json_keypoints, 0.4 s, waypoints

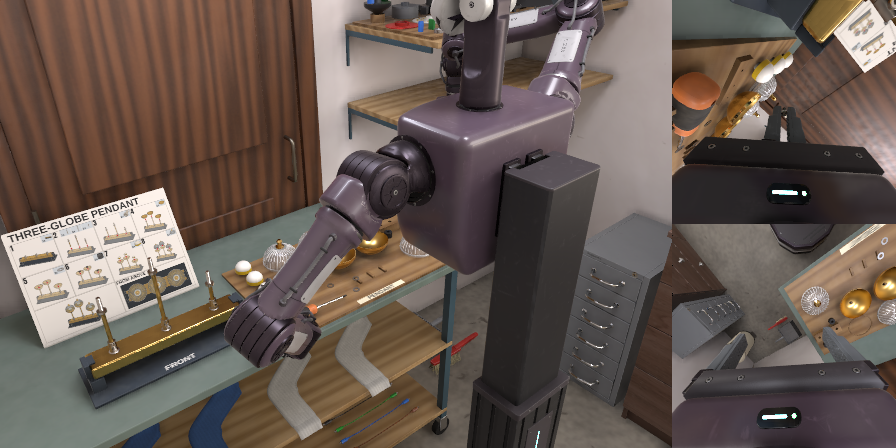R 424 -369 365, -7 -3 -100, 48 88 -6, 110. L 480 232 106, 93 -31 -18, 33 55 77, 8. Base. Camera -572 752 933, 72 -50 -49, -59 -81 -4
{"right": {"points": [431.7, -365.3, 484.5, 392.6, -426.0, 368.7, 454.7, -312.0, 361.0]}, "left": {"points": [367.9, 268.3, 127.4, 484.7, 239.2, 116.2, 475.5, 223.9, 95.0]}, "base": [0.0, 0.0, 0.000]}

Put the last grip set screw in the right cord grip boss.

{"left": {"points": [333.7, 343.2, 111.6, 454.1, 341.2, 111.5, 452.2, 326.6, 97.9]}}
